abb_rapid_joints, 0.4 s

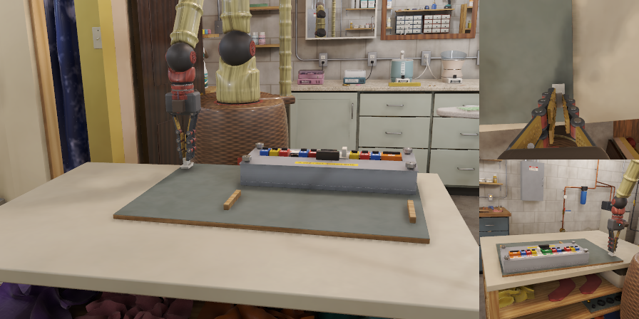R joints 29 0 49 103 0 28 -6, 405 -209 63, -1 0 -100, -39 -92 0, 11. Torso joints 277. Camera 1852 -234 410, -96 12 -25, 13 99 -3
MoveAbsJ [29.2,0.2,48.5,103.4,-0.2,28.0,-6.1], vmax, fine, tool0;
g_MoveTo 10.9;
Set_torso [277.0];

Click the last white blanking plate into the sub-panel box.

MoveAbsJ [22.4,-5.3,43.9,105.7,-0.1,36.0,0.6], vmax, fine, tool0;
g_MoveTo 0.1;
